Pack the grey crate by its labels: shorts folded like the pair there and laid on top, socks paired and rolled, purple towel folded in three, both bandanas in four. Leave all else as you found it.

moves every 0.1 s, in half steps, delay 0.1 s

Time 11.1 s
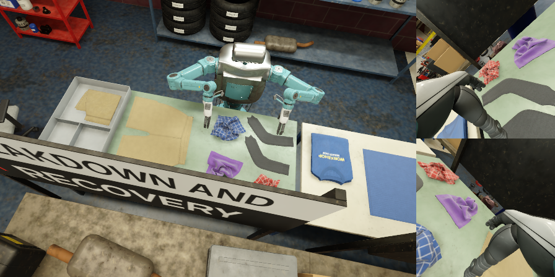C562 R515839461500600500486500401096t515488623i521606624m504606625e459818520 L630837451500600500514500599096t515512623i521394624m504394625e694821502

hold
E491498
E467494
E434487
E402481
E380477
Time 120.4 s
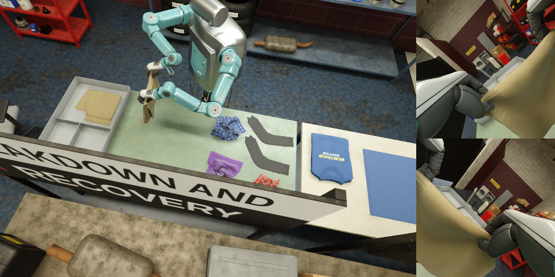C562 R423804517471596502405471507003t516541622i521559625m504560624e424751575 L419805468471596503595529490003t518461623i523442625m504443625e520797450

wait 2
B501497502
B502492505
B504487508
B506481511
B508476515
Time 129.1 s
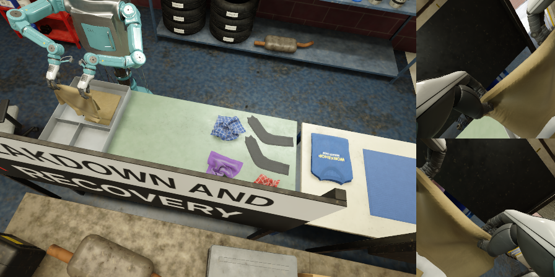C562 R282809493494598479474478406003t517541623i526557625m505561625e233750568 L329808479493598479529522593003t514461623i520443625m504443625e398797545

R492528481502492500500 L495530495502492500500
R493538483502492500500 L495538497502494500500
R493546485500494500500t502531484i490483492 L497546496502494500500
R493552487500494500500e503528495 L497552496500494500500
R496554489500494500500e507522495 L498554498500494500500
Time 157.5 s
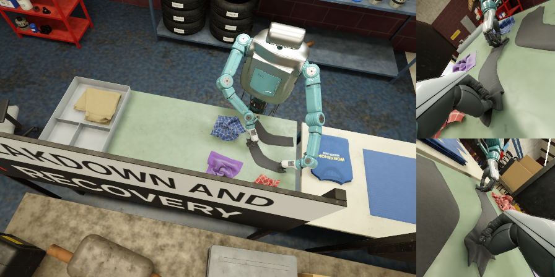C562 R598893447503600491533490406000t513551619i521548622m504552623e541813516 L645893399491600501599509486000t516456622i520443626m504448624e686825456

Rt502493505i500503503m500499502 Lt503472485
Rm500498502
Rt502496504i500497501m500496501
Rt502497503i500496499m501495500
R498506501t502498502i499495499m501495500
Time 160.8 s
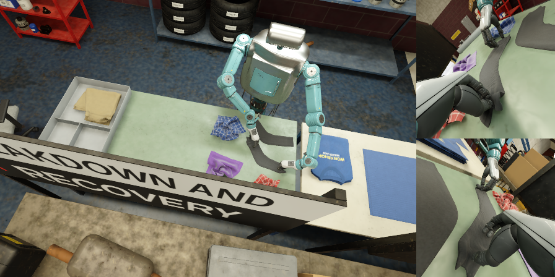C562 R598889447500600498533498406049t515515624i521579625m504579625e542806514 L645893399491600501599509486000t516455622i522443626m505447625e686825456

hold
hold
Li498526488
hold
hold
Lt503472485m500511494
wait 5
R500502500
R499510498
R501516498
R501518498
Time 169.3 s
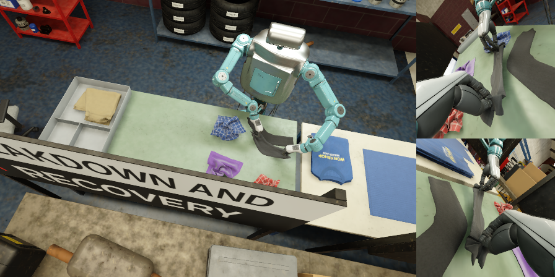C562 R603877459502600495539495408000t512550620i520550623m504560627e533805518 L652877420495600501600505493000t516454622i523444626m505447625e721821470

R498480521501498502500 L511482530500498500500
R500484523501496502500 L511486530500498500500
R502488522500496500500 L511490530501498502500
R502492522 L509494531501496502500e529468513
R503498524502496499500 L509498531
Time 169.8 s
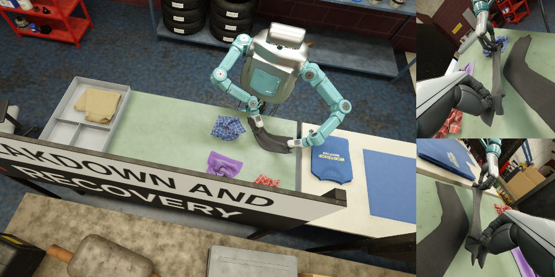C562 R603873464502600495542495409000t512550620i520550623m504560627e530802520 L654873428495600500600505495000t516453622i523444626m505447625e729815474

R503502524 L509502531500498500500
R505508526500496500500 L509508531500498500500
R508514527e499508502 L511512530500496500500
R510518526500498500500e501510502 L511516530
R509518524500496500500 L511518530500498500500
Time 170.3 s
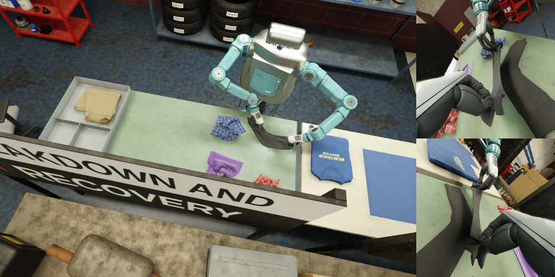C562 R604874471502600496544495410000t512550620i520550623m504560627e528803521 L657874436495600500600505498000t516453622i523444626m505447625e735807477

R509520524 L510520528500496500500
R507520525500498500500 L508520529
R507522525500498500500 L508520527
R510522526500496500500 L508522527500498500500
R509522524 L510524526
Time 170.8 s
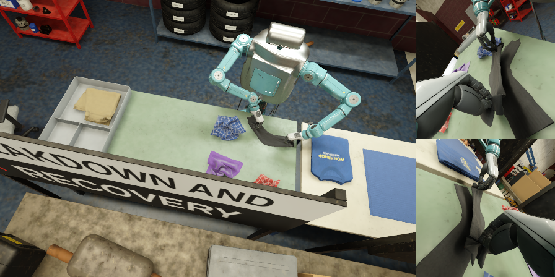C562 R607879477502600495546495412000t512550620i520550623m504560627e528808523 L659879443495600500600505500000t516453622i523444626m505447625e738802479

R507524523500498500500 L510524526500498500500
R506526521500498500500 L507524523500496500500
R508526521 L506526521
R507528519500498500500 L507528519
R506528515 L507530517
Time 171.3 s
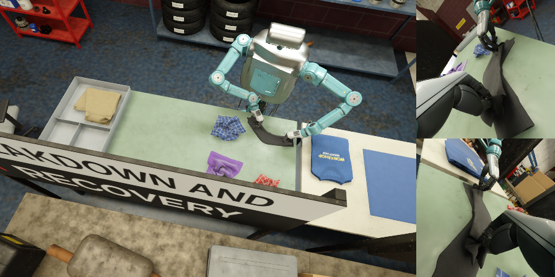C562 R608885483502600495548495412000t512550620i520550623m504560627e528815525 L661885450495600500600505503000t516453622i523444626m505447625e739800480

R503524512 L504526513
R502518508e504508501 L503518510
R501510504 L501508504
hold
R500502500
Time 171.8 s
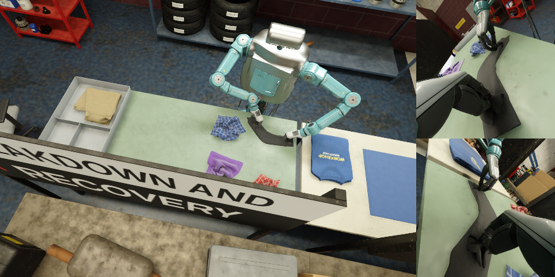C562 R610891486502600495549495413000t511550620i520550623m504560627e529818526 L662891453495600500600505503000t516453622i523444626m505447625e739803481

L500500500
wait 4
Rt507521489i500485493 L500502500t504475486i497523488
R499504502502500501500t506510495i500492496m501490495 L500504500t502486493i497516493m499506497
R497504505t504492503i501504501m501498498 L502504499t500503500i499503498m499498499
R497504505t504486504i501508502m500499499 L506504498t500509502i500500499m499496500
R495504505t505479504i501514502m500505499 Lt501515503i500495500m500491501
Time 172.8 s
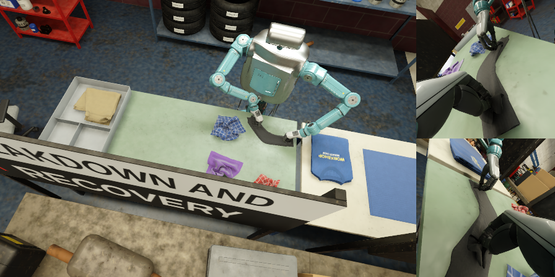C562 R609891487502600496549496413000t511548621i520551623m504559626e529818526 L662891453495600500600505503000t514454622i521444626m504447625e739803481

R496506507t505484503i501509502m500502500 L506504500501500498500t501512503i500497500m500495501
R496504507t503483501i501512501m500508500 L506502500t501514502i500493500m500493501
R498502507t501490500i500507500m500505500 L506502500t500508501i500498500m500498500
R497500505t500487500i500512500m500511500 L504502501t500511500i500495500m500495500
R495500505t499492500i500507500m500504500 L504500501t500506500i500498500m500499500
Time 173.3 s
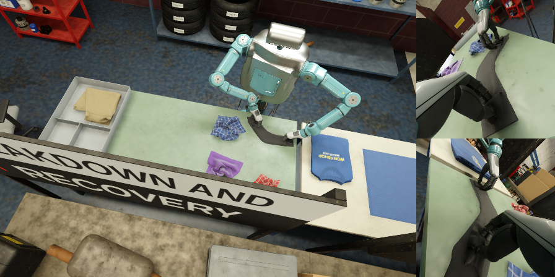C562 R608892488502600496549496413025t517526624i522567626m504565625e528819527 L664892453496600500600504503018t515472625i521438625m504438626e739803481

R495500505t499488500i500506500m500506501 L506500500t500508499i500495500m500495500
R496502507i500501500 Lt500505499i500497500m500497500
R498502507t499490499i500502500m500506500 L506502498t500506499i500495500m500495500
R496500507 L506500498i500496500m500496500
R496500507t500492500i500505500m500508500 L506500500t500505500i500495500m500495500
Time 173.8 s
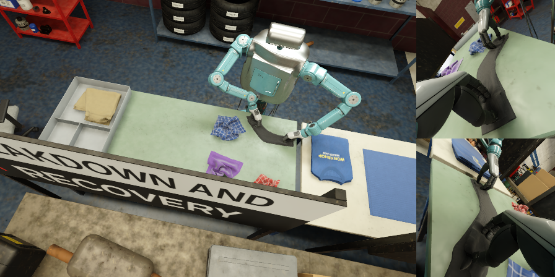C562 R607892490502600496549496413045t516514624i521575626m504573626e527819528 L665892453496600500600504503031t515480624i521433625m504433625e739802481

R495502505t500494500 L504500501t500505500i500495500m500495500
R497502505t500494500i500506500m500506500 L504500501t500502500i500495500m500496500
R497500505t500496500 L504500501t500499501i500497500m500497500
R497500505t499498500 Lt500498501
Ri500499500m500499500 Lt500497501
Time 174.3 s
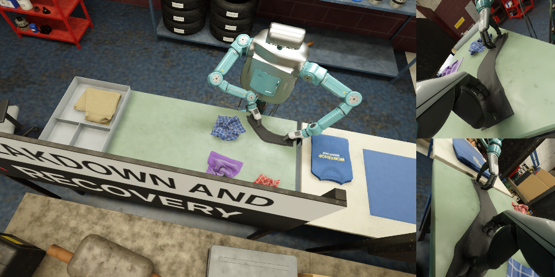C562 R607892492502600496549496413061t515506624i522581626m504582625e526819529 L667892453496600500600504503042t515484624i521426625m504426625e739800481

Rt500509501i499494500m500496500
Rt501516500i499489499m500494499 Lt500498500
Rt501519499i499489498m500494499
Rt500512499i500493499m500494499
Rt500505500i500496500m500495500
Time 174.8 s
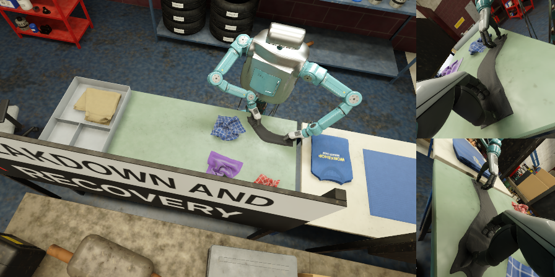C562 R606892492502600497549496413040t516519624i521572625m504577625e526819530 L667892453496600500600504503040t515481625i521426625m504425625e739800481

Rt500499500m500495500
hold
Rm500497500
R500494500t499498501 L500494500
R500474500m500499501 L500476500t500500499
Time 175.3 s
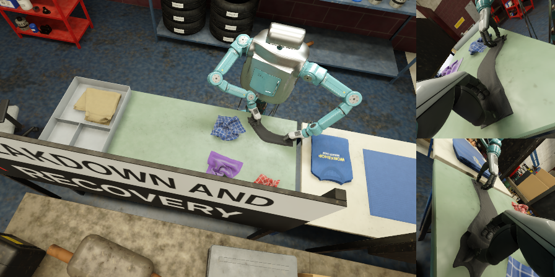C562 R606892492502600496549496413031t516523623i521568625m504570624e526820530 L667892453496600500600504503039t515480625i521426625m504425625e739800481

R500458500t500498501i500501501m500500501 L501458498500498500500t500501500
R500450500502500501500t500496500i500505501m500504501e494460485 L502442493500496500500t500501500
R496452501t500498500i500506501m500505500e494458485 L501436483499492498500t500501500i500499500m500499500
R494464502502500501500t500494500i500509500m500509500 L504438463499490498500t500501500
R494482502 L504452457499492498500
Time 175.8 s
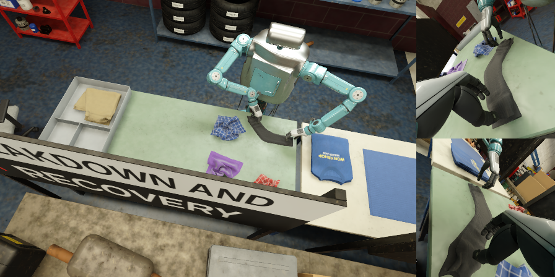C562 R606882492501600497549497413038t515519624i521572626m504573626e524812527 L667881451497600500600503506040t515481624i521426625m504425625e739787479

L503474472
hold
hold
L500500500
L500500500500498500500t500501500i500499500m500499500
L496490495502494499500
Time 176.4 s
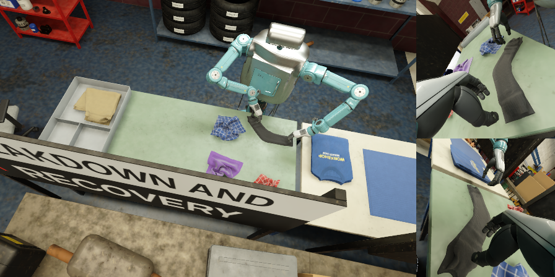C562 R605880492501600498549498413049t515514624i521579625m504579625e524810527 L668874446498600499600502510042t515482624i521425625m504425625e738782478

L488480489502490499500
L479464479499482498500
L473454472499474498500
L467448472501470498500
L463448471502470499500
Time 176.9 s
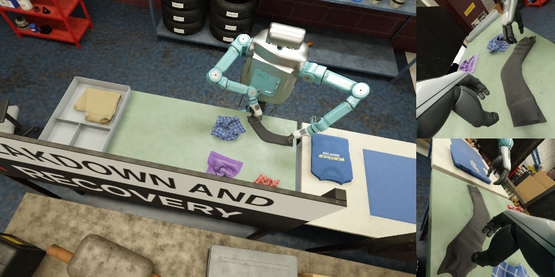C562 R605880492501600498549498413049t515514624i521579625m504579625e524810527 L664867442499600500597501523043t515482624i521424625m504424626e736777477

L464454475500474500500
L465464481500478500500e418404467
L463468488502480501500e471472487
L460464484502474501500
L460458478500470500500
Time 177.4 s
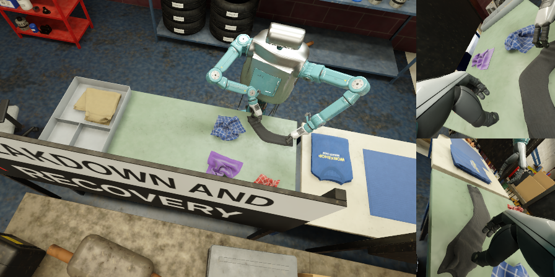C562 R605880492501600498549498413049t515514624i521579625m504579625e524810527 L655856436501600500590499543043t515482624i521424625m504424626e723758470

R502500499 L454458476500468500500
L446460478500468500500
L445462480500470500500
L445466482501472502500
L451472487501476502500
